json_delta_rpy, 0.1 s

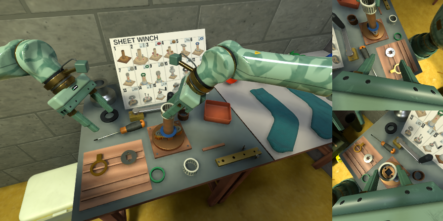R 528 32 949, 8 56 -82, 99 -14 -1, 48. L 465 226 953, -10 -57 -82, -98 17 0, 68. Base. Head 6 46. Camera 180 8 1296, 70 7 -72, 10 -100 0

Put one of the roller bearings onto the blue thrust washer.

{"right": {"position": {"x": -0.5, "y": 0.0, "z": -8.0}, "grip": 0.36}}
